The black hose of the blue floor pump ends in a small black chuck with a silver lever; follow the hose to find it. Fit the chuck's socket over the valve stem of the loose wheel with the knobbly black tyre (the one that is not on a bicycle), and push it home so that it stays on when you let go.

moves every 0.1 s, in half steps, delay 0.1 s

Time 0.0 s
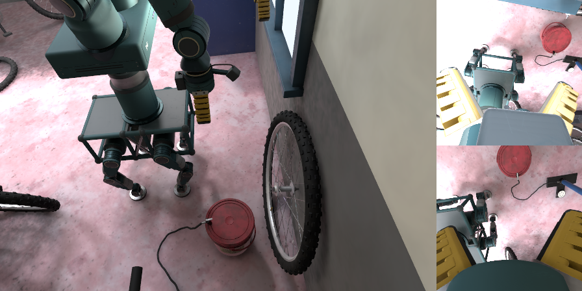C551 R477628387500600500503500400087e440504397 L524616480500600500503500400087e467516516

hold
R500504500 L500504500
R500518500e500518500 L500518500e500518500
R500534500e498534501 L500534500e500536500
R500548500e500548500 L500550500e500548500
R500554500e506550498 L500554500e503550497
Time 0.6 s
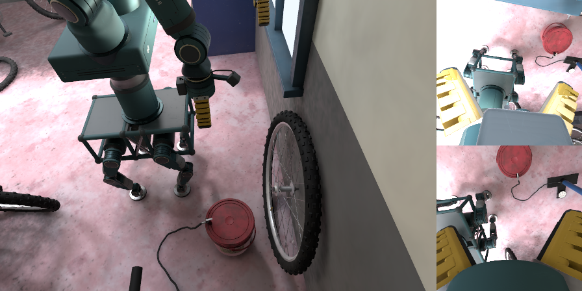C551 R477633387500600500503500400087e440507397 L524621480500600500503500400087e467519516

R500552500e506550498 L500552500e503548497
R500546500e503544500 L500544500e500544500
R500544500e500544500 L500544500e500544500
R500542500e500542500 L500542500e500542500
R502538499e497540500 L500538500e498540501
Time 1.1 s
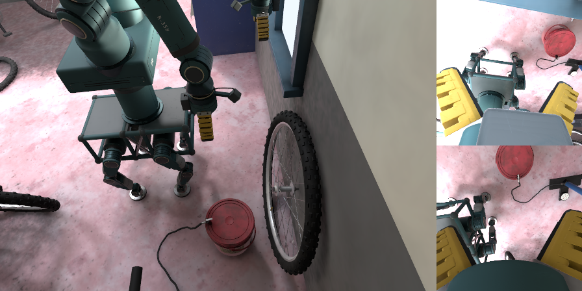C551 R477646388500600500503500400087e441520397 L524634480500600500503500400087e467532515

R502526499e490532503 L500528500e495534504
R500512500e490518503
hold
hold
hold
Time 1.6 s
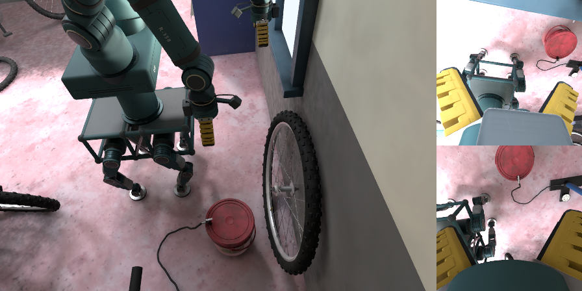C551 R477650387500600500503500400087e439526397 L524638480500600500503500400087e466538516

hold
R512510496499500496495 L499504496499504498500
R525520490500500490490 L497510490497510497500
R547536482498502481500 L493518482496520495500
R566548477497502474484 L491522476495528494500
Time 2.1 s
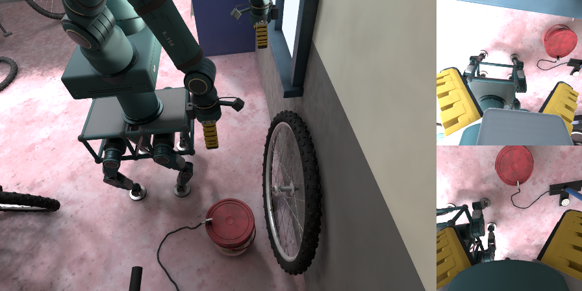C551 R481653386505600500503499400087e441528396 L524640479501600499498499400087e467539516

R578556475495502468500 L488526473494532492500
R579560474497502464494 L488528469494534492500
R578558478498502463500 L488528469492534491500
R574558481499502464493 L489526470492534491500
R571556486501502463500 L489526470492534491500
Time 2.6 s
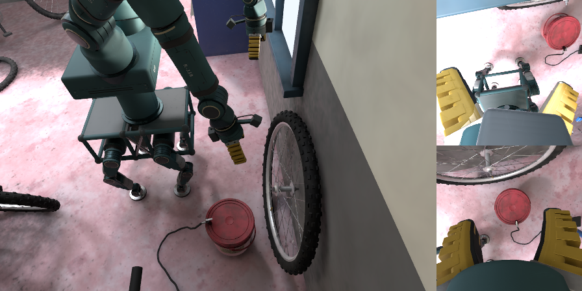C551 R500668379533594496500496400064e452542391 L520646471507599492469494405087e468541515

R567556487501502463494 L489528470494534492497
R559552490504502463500 L488528469494534492500
R555548494504502463493 L489526470492534491500
R550546498505502462500 L489526470492534491500
R545544502507500464494 L489528470492534491500
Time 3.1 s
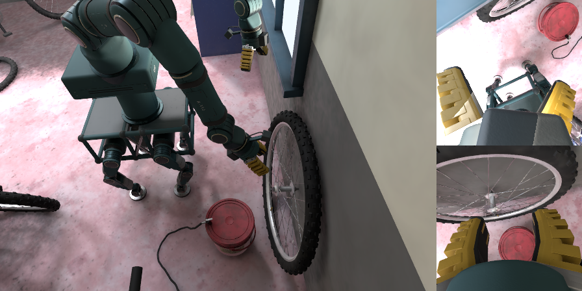C551 R517682377561579497497499400051e458562382 L517654464511598483440493420084e471545515

R539544504507500464500 L489528470494534492500
R535542505508502462493 L488528469494534492500
R526538507509502464500 L488528469491534492500
R520536509509502464494 L487528472491536492497
R516532513509502464500 L487528472492536491500
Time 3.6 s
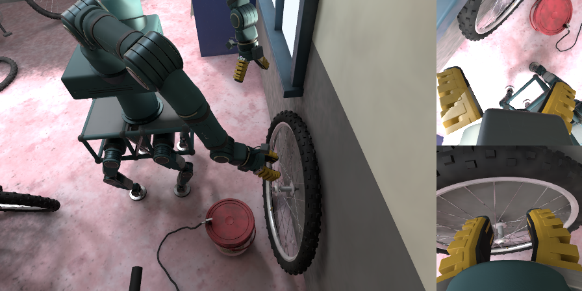C551 R526692378583556501497506400038e457583374 L514661456511596473418493443084e474551515

R510530512511502466494 L489526470492534491500
R503528513512502464500 L488526469494532492500
R499526514512502464496 L488526469494534492500
R497524515512502467500 L489528470492534491500
R500520516512502470500 L489530470492534491500
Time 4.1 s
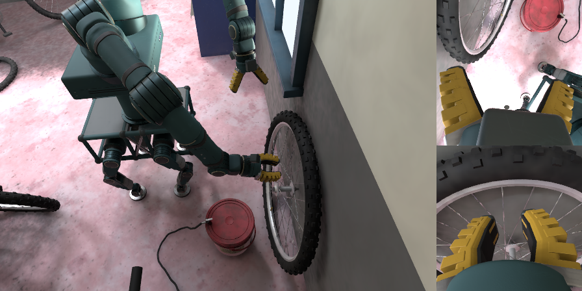C551 R527700381596528503499517401030e453605371 L511668448508593464404497472081e479559516

R511518514508502478500 L489526470494532492500
R525514508504500486500 L490524475494530492500
R529508504502500493500 L492518481493524495500
R524504504 L494512487495516497500
R514502501
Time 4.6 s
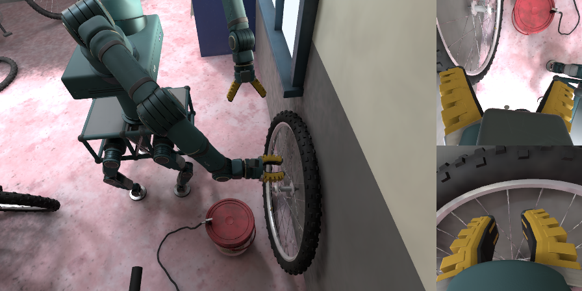C551 R532704384599514504501522402030e453618374 L508674441504590457400503497081e483570517

L499502498500502500500
hold
hold
R513502500
R530506502500500500497
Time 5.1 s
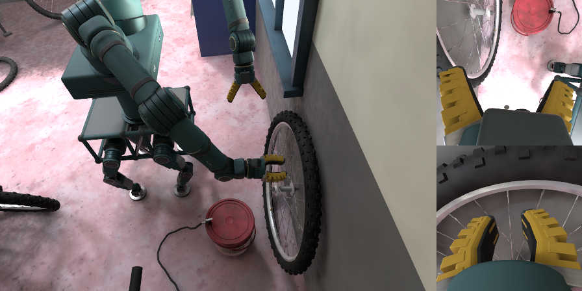C551 R533704384599514504500522402030e453619375 L508674441503590457400503499081e483571518

R549510504
R564512502500502500493
R568512504
R559510503498500501492
R542506501
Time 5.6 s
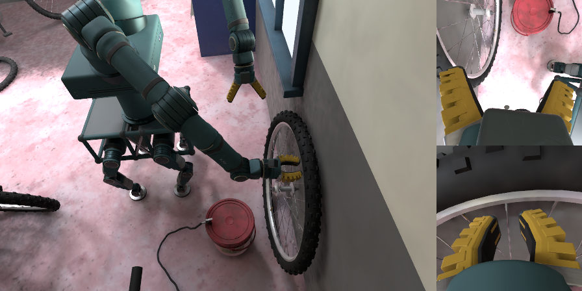C551 R548707384599514503500522402024e459625382 L508674441503590457400503499081e483571518

R533504502
R521504501500502500500
R516502500
hold
hold
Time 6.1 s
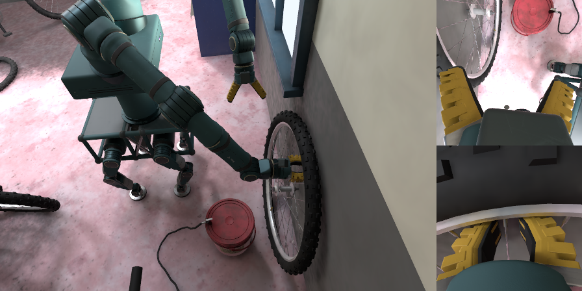C551 R555707384599514503500521402024e462629388 L508674441503590457400503499081e483571518

hold
R500500500500500500476
hold
hold
hold
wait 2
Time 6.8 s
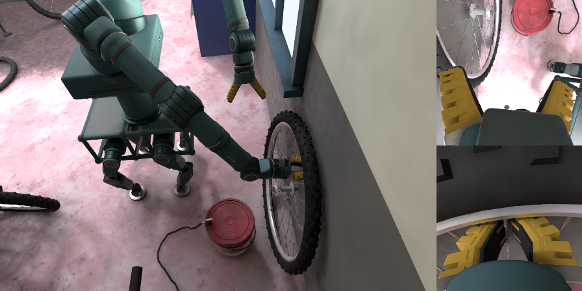C551 R555708384599514503500521402000e462629388 L508674441503590457400503499081e483571518

hold
hold
R497500500
R493500501500500497500
R486498499
R482500500500500497500
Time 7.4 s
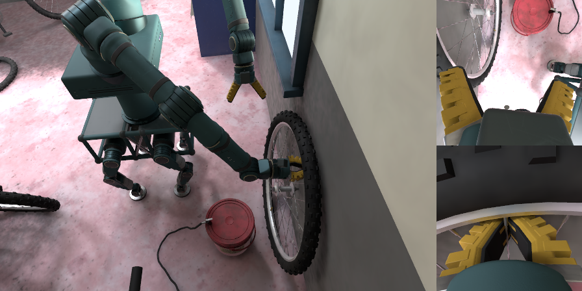C551 R554707384599513503500521402000e462629388 L508674441503590457400503499081e483571518

R476498499499500493500
R467498498501500489500 L500502500
R453496497501500486500 L505510496500498497500
R445494496500500482500 L511522491499496493500
R441496497499500480500 L519538482500494487500
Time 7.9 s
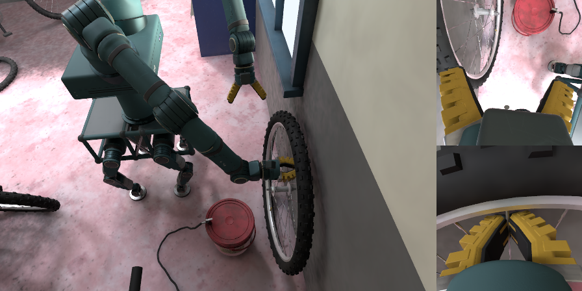C551 R545707384600504503502522402000e458629384 L509676440505590457400504498081e483572517

R443496497500500482500 L524550478499494483500
R456498497501500486500 L520544481500494484500
R469498497501498489500 L515532487500496490500
R486500499 L511514494
R494500499 L502506499500498497500
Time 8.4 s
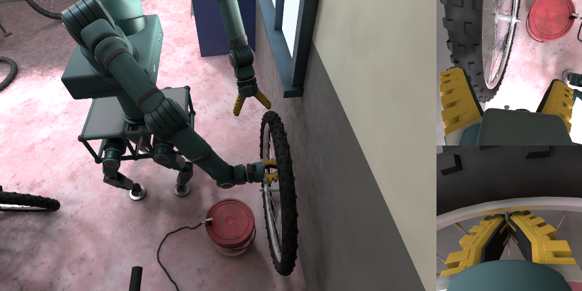C551 R533706384600491503505522403000e452632380 L513686436516589457401515494081e480576504

hold
hold
hold
R497500500 L498502501
R493500501499500498500 L494502499
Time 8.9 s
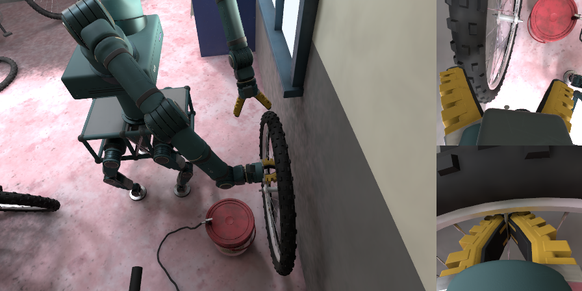C551 R533706384600491503505522403000e452632380 L513686436517589457401516493081e480575502

R486500499500500497500 L490502500500500497500
R482502500502500496500 L486502499
R477502498501500494500 L483502498500500497500
R479502499 L484502500500500497500
R483500498500500497500 L490502500
